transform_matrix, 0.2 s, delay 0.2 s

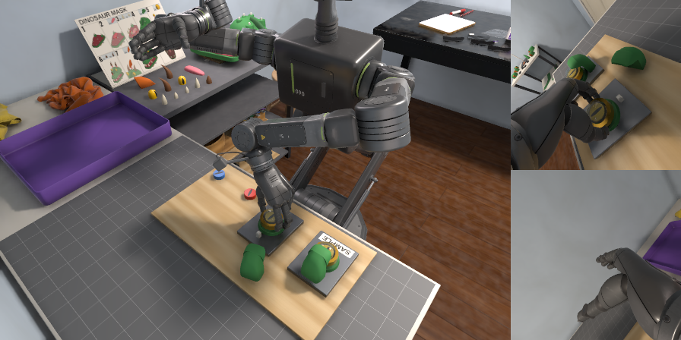R 511 -154 435, 77 63 -10, 63 -77 -1, 96, tips 15 -12 123, 21 106 124, 4 106 125, -13 107 122, -28 104 102. L 483 152 53, -1 -1 -100, -22 -98 1, 55, tips 15 -12 125, 24 -82 126, 6 -82 126, -10 -40 66, -21 -39 60. Base. Camera 934 515 733, -55 -50 -67, -66 75 -2
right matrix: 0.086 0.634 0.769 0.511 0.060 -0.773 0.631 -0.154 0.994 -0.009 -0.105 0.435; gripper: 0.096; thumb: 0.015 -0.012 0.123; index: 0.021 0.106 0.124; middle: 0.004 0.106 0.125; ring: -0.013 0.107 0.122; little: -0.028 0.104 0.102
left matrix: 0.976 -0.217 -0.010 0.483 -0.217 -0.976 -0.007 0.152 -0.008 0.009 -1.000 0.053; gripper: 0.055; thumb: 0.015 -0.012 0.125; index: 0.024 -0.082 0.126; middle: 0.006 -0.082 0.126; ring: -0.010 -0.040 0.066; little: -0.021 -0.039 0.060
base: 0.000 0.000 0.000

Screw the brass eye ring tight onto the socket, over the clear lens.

right matrix: 0.086 0.634 0.769 0.511 0.060 -0.774 0.631 -0.155 0.995 -0.008 -0.104 0.435
left matrix: 0.680 -0.733 -0.013 0.481 -0.733 -0.680 -0.009 0.151 -0.002 0.016 -1.000 0.052; gripper: 0.038; thumb: 0.017 -0.044 0.118; index: 0.023 -0.068 0.123; middle: 0.006 -0.067 0.121; ring: -0.010 -0.040 0.061; little: -0.020 -0.039 0.056
